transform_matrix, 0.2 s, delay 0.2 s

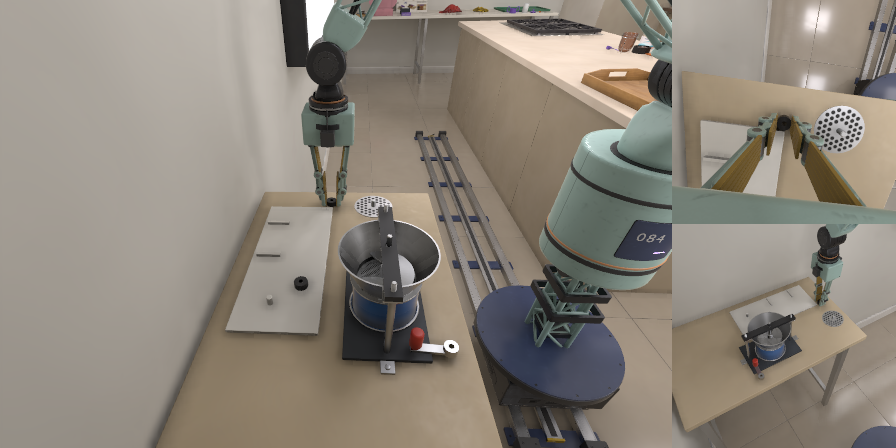R 30 -785 31, 0 -1 -100, 0 100 -1, 26. Camera 810 -715 527, -80 -6 -60, -6 100 -2
matrix: -1.000 0.004 -0.004 0.030 0.004 1.000 -0.006 -0.785 0.004 -0.006 -1.000 0.031; gripper: 0.026

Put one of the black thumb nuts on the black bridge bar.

matrix: -0.960 -0.279 -0.004 0.049 -0.279 0.960 -0.002 -0.775 0.004 -0.001 -1.000 0.099; gripper: 0.013
